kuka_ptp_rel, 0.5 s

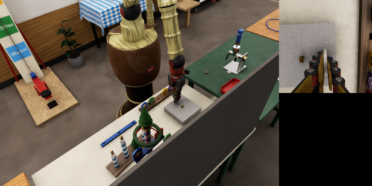R joints 4 24 42 97 0 17 83, 503 -29 81, 0 0 -100, -100 -7 0, 5. Torso joints 277. Base. Camera 1168 -638 1012, -63 34 -69, 56 82 -10

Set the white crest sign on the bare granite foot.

GRIP(24.0)
